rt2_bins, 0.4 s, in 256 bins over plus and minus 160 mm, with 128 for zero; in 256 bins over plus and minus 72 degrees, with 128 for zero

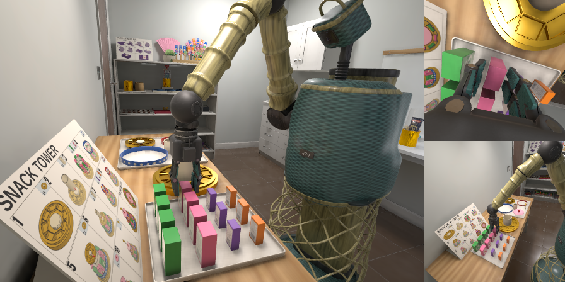R 696 -80 80, 0 0 -100, -96 29 0, 46. Camera 1007 442 400, -58 -76 -29, -80 60 5

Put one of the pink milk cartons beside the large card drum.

0 128 128 128 128 128 128 185
